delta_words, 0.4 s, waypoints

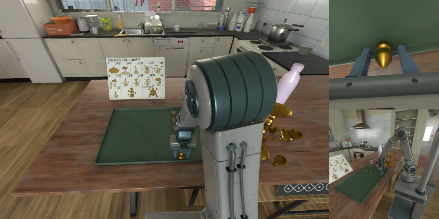R 81 616 386, 0 100 0, 100 0 -6, 47. Base. Camera 1542, 0 65 76, 100 0 0

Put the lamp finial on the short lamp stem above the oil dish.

R right 1 up 7 tipaway 0 close 47 B500500500
